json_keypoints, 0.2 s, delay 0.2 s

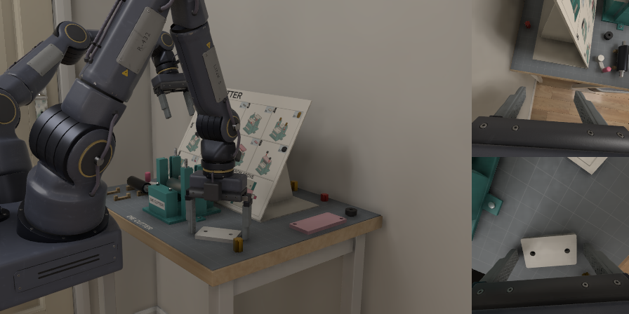R 349 -250 15, 0 0 -100, 48 -88 0, 108. L 645 254 174, -1 -42 -91, -100 2 0, 79. Base. Camera -352 -1029 422, 67 70 -23, 72 -69 1
{"right": {"points": [349.2, -250.1, 134.8, 318.3, -194.3, 14.7, 380.1, -306.1, 14.8]}, "left": {"points": [646.1, 305.4, 282.7, 595.6, 255.3, 174.1, 694.8, 253.5, 174.1]}, "base": [0.0, 0.0, 0.000]}

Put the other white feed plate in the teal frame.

{"right": {"points": [349.6, -249.7, 134.8, 328.4, -211.4, 14.7, 370.9, -288.2, 14.8]}, "base": [0.0, -0.1, 0.000]}
